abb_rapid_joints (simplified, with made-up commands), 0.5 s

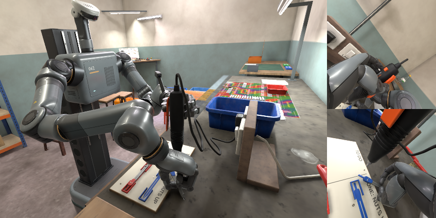R joints 41 50 -21 75 69 -69 -19, 694 -346 8, -1 -1 -100, 84 54 -2, 0, tips 17 34 108, 24 53 109, 6 45 63, -13 39 58. L joints 50 -4 -43 67 -19 -15 140, 657 -275 203, 14 -99 3, -99 -14 -2, 40, tips 17 -21 124, 26 -77 125, 6 -77 125, -14 -43 57. Torso joints 501. Base. Camera 816 -664 370, -42 83 -37, 90 43 -5
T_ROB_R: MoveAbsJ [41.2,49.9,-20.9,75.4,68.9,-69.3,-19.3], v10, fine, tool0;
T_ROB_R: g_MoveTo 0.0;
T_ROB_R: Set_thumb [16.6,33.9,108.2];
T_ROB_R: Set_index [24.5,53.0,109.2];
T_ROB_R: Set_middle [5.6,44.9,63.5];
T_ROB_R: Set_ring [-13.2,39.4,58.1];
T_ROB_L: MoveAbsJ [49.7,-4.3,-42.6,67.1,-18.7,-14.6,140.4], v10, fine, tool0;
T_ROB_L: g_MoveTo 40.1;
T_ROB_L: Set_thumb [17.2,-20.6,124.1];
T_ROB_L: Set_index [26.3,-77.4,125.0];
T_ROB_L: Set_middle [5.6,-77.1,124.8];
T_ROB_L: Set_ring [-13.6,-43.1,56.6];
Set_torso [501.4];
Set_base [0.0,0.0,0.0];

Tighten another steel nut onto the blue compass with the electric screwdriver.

T_ROB_R: MoveAbsJ [41.0,50.0,-20.8,75.6,68.9,-69.3,-19.2], v10, fine, tool0;
T_ROB_R: g_MoveTo 0.1;
T_ROB_R: Set_thumb [17.9,41.8,104.4];
T_ROB_R: Set_index [23.5,45.6,104.5];
T_ROB_R: Set_middle [5.6,44.9,63.4];
T_ROB_R: Set_ring [-13.4,39.9,58.0];
T_ROB_L: MoveAbsJ [48.6,-5.1,-41.9,66.5,-19.8,-13.5,139.9], v20, fine, tool0;
T_ROB_L: g_MoveTo 25.3;
T_ROB_L: Set_thumb [20.3,-42.6,119.1];
T_ROB_L: Set_index [25.4,-66.0,123.3];
T_ROB_L: Set_middle [5.6,-66.7,121.9];
T_ROB_L: Set_ring [-13.5,-43.2,56.7];
